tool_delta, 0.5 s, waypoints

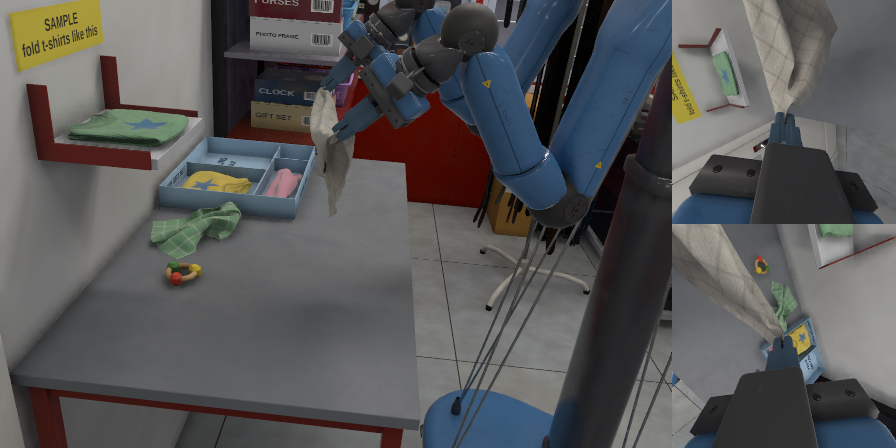R 4 255 1157, -66 75 0, -73 -64 24, 2. L 30 256 858, -68 70 22, 59 70 -41, 2. Base. Camera 1443, 3 43 90, 100 -7 0

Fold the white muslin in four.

R508529467500500500498 L493469469500500500498 B500500500
